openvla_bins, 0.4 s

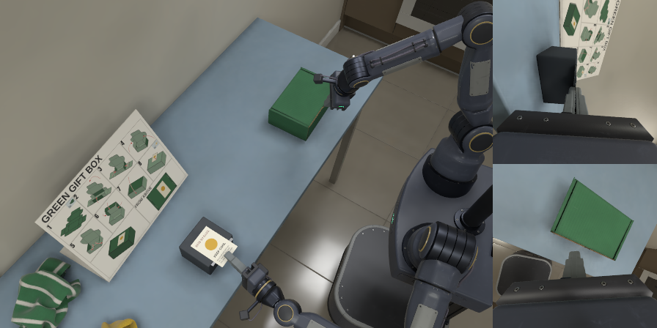R 267 -200 1438, -19 25 95, 2 -96 26, 0. L -49 266 1258, -72 -59 37, 0 -53 -85, 0. Base. Camera 1284, 0 -53 -85

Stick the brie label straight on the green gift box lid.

125 119 134 124 134 134 8 129 114 107 128 128 128 0 128 128 128
